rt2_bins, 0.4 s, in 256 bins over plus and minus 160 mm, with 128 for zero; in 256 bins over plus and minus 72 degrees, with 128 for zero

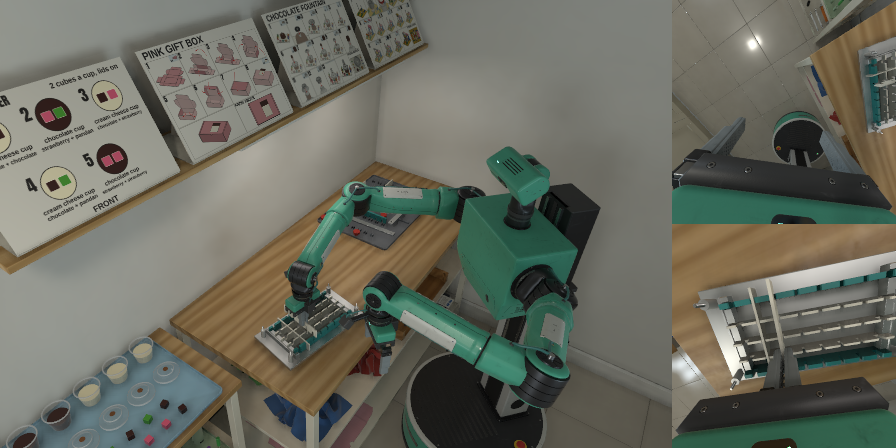R 708 -83 82, 0 -1 -100, -87 -50 0, 3. L 587 275 319, 0 0 -100, 0 -100 0, 110. Base. Camera 917 1061 1329, -21 -78 -59, -97 25 2

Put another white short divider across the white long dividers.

0 128 127 127 128 128 128 255 128 128 128 128 128 128 0 128 128 128
